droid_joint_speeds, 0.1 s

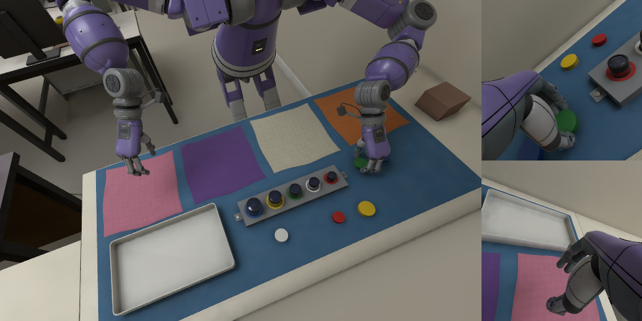R joints 59 123 -64 131 -133 34 -97, 328 -486 138, 0 1 -100, 84 -54 0, 50, tips 15 14 125, 24 79 126, 6 79 126, -10 40 66. L joints 91 47 -86 108 34 -62 66, 539 137 21, 0 0 -100, -99 12 0, 33, tips 15 -20 124, 24 -69 125, 6 -69 125, -10 -41 57. Torso joints 412. Base. Camera 773 -317 674, -52 13 -84, 37 93 -9

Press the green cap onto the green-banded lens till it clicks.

[0.00, 0.00, 0.00, 0.00, 0.00, 0.00, 0.00, 0.48, 0.000, 0.000, 0.000, 0.000, 0.000, 0.000, 0.000, 0.000, 0.000, 0.000, 0.000, 0.000, 0.14, 0.08, 0.09, 0.14, 0.23, -0.10, -0.17, 0.80, 0.000, 0.000, 0.000, 0.000, 0.000, 0.000, 0.000, 0.000, 0.000, 0.000, 0.000, 0.000, 0.000, 0.000, 0.000, 0.00]
